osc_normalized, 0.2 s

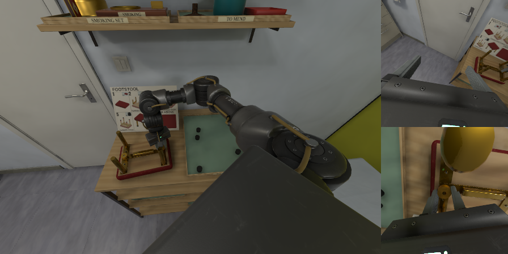R 523 -199 908, 0 0 -100, 13 99 0, 31. L 473 393 1266, 79 -17 -59, -27 -96 -9, 110. Base. Head -41 46. Camera 111 -53 1488, 52 -45 -72, -66 -76 0

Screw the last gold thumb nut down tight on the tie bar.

[0.004, 0.003, -0.009, 0.000, 0.000, 0.000, 1.00, 0.000, 0.000, 0.000, 0.000, 0.000, 0.000, -1.00, 0.000, 0.000, 0.000, 0.000, 0.000]
